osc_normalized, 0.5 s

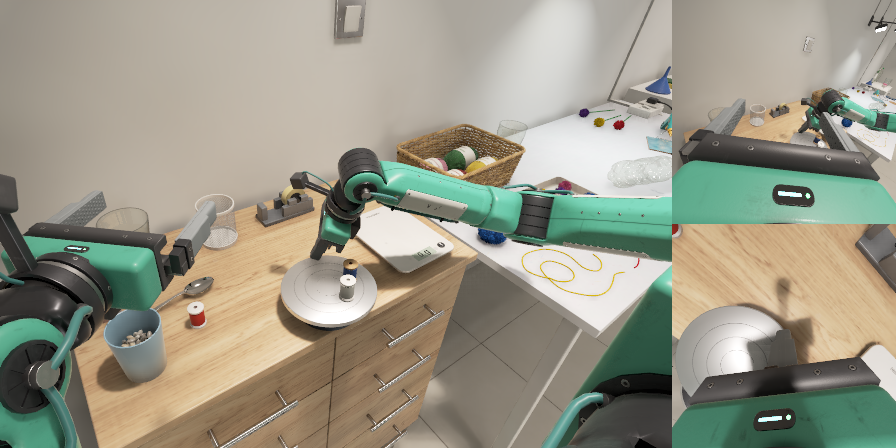R 636 34 67, 31 19 -93, 77 -62 13, 0. L 511 333 346, 74 -67 -7, -67 -74 1, 110. Camera 124 394 588, 64 -50 -58, -59 -81 5

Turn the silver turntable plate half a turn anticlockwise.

[-0.103, 0.437, 0.007, 0.007, -0.004, 0.165, 1.00, 0.001, 0.002, -0.001, 0.000, 0.000, 0.000, -1.00]
